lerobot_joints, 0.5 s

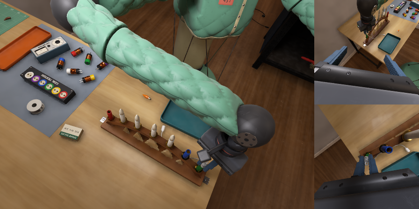R joints 109 50 -107 100 -94 90 107, 833 -336 142, 14 -22 -97, -86 -52 0, 13. L joints 74 23 -44 97 93 -81 142, 804 -61 335, 8 -78 -63, -95 13 -28, 110. Torso joints 523. Camera 916 -524 680, -48 14 -87, 17 98 7
{"right_j1.pos": 108.7, "right_j2.pos": 49.8, "right_j3.pos": -106.8, "right_j4.pos": 99.8, "right_j5.pos": -93.7, "right_j6.pos": 89.6, "right_j7.pos": 107.4, "right_grip.pos": 12, "left_j1.pos": 74.1, "left_j2.pos": 23.2, "left_j3.pos": -44.1, "left_j4.pos": 97.2, "left_j5.pos": 93.1, "left_j6.pos": -80.7, "left_j7.pos": 142.4, "left_grip.pos": 100, "t1.pos": 522.7}

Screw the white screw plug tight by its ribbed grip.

{"right_j1.pos": 108.5, "right_j2.pos": 49.0, "right_j3.pos": -106.7, "right_j4.pos": 98.9, "right_j5.pos": -92.7, "right_j6.pos": 91.5, "right_j7.pos": 114.8, "right_grip.pos": 8, "left_j1.pos": 74.1, "left_j2.pos": 23.3, "left_j3.pos": -44.0, "left_j4.pos": 97.2, "left_j5.pos": 93.1, "left_j6.pos": -80.7, "left_j7.pos": 142.4, "left_grip.pos": 100, "t1.pos": 522.8}
